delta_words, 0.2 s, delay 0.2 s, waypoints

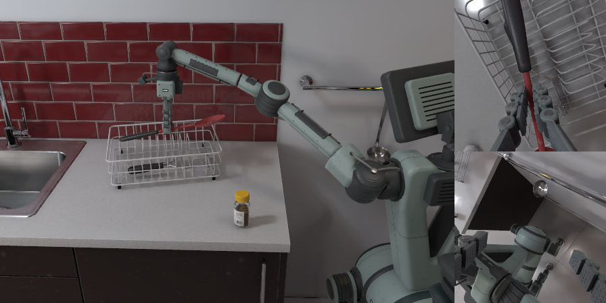R 803 407 1363, -54 84 6, 81 50 30, 116. L -189 586 1321, -5 100 0, 3 0 100, 8. Camera 765, 0 45 89, 100 0 0

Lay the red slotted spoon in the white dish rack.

R right 0 L left 9 down 38 away 5 tipaway 0 close 8
